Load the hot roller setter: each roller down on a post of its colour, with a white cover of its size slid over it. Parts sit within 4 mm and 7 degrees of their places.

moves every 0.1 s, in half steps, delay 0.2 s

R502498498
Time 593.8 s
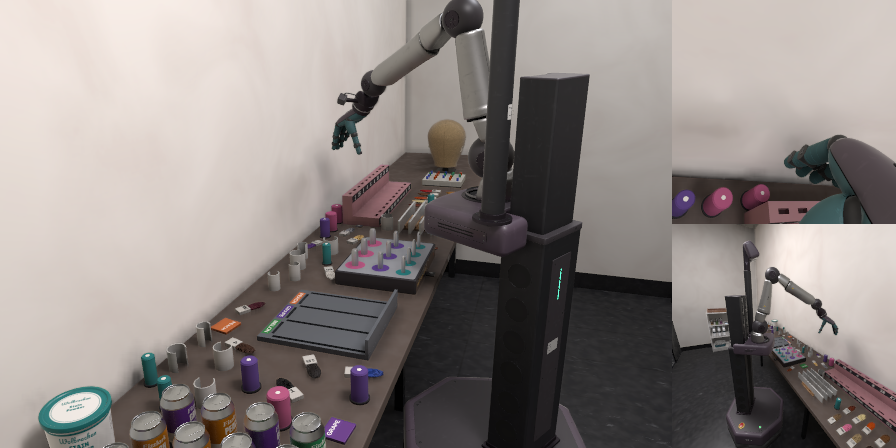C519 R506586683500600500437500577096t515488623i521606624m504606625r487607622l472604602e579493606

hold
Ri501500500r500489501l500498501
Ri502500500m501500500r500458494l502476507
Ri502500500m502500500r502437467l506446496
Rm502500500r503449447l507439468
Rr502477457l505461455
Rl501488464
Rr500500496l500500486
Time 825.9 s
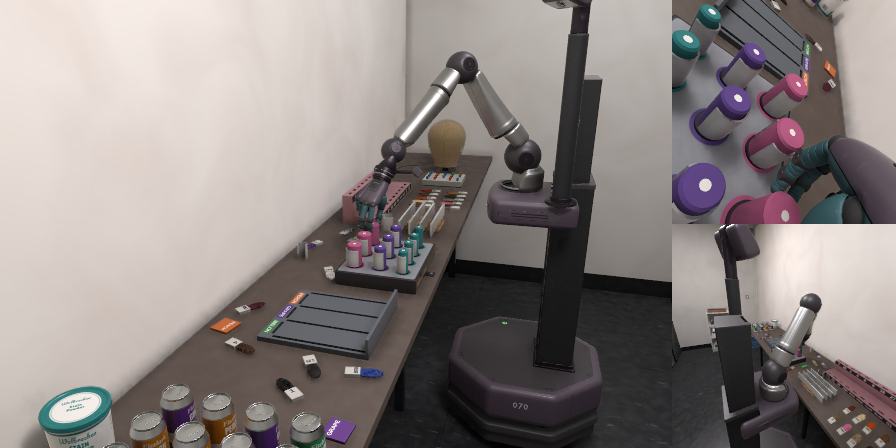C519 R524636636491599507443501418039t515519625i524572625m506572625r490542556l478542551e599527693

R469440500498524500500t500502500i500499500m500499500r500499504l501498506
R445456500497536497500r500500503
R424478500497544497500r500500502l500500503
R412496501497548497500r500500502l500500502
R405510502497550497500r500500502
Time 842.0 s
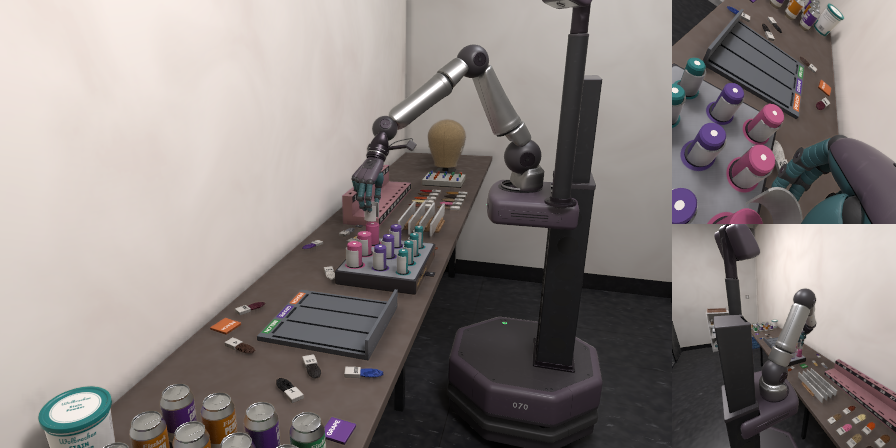C519 R524620636500600501446500416040t515518624i524574626m506573625r490543556l478542551e606522689

R502544502e473516500
R502544502
R502544500
R502546500
R502548502
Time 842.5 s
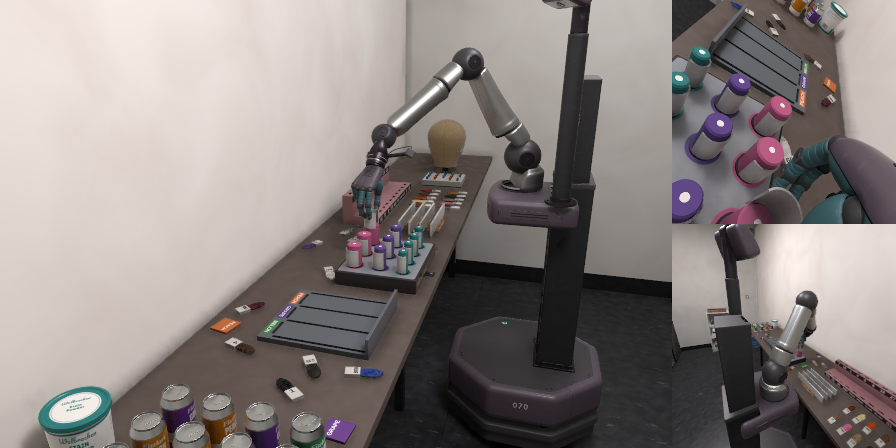C519 R523626636500600500447500415040t515518624i524574626m506573625r490543556l478542551e602525689

R503548503
R503546503
R504544501
R502540500
R502528502
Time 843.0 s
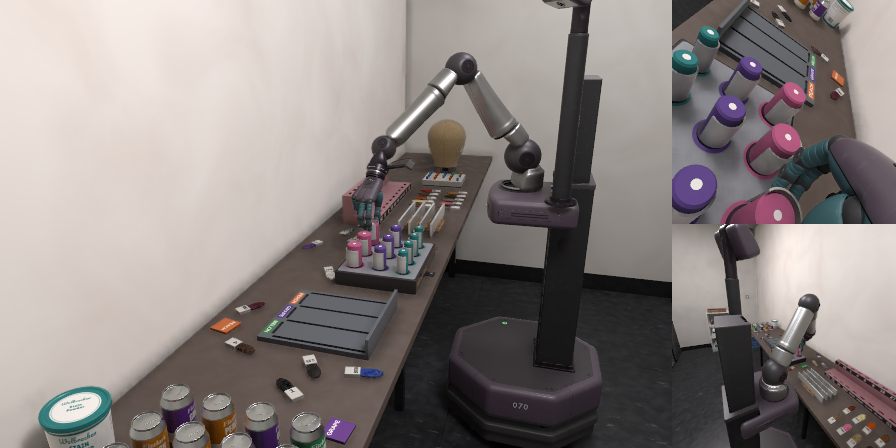C519 R523635636500600500447500415040t515518624i524574626m506573625r490543556l478542551e597528690

R502516502t500522495
hold
hold
hold
hold
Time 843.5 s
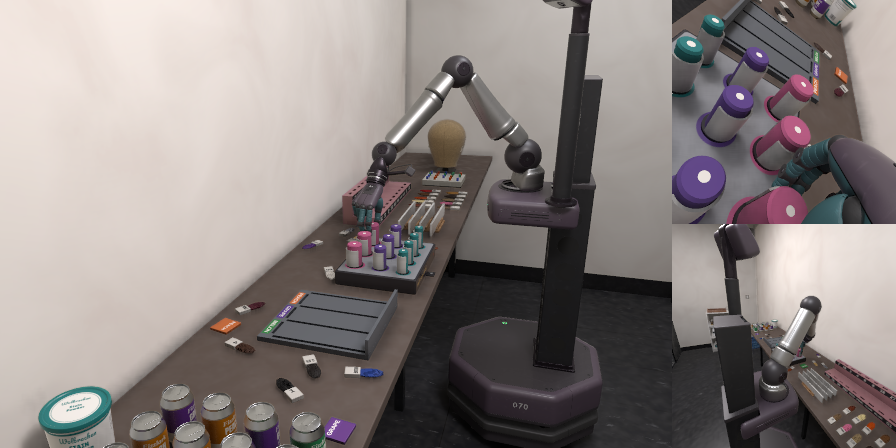C519 R523639636500600499447500415040t515518624i524573626m506572624r490543556l478542551e595530691

R502504500t501511498i499494499m500496499
R500498500t501500500i500499500m500499500
R500496500t500498500i500502500m500502500
R500492500t500496500i500504500m500504500
R502478500t500494500i500509500m500509500r500499502l500499502
R502458500t500494500m500508501r500496503l500498504
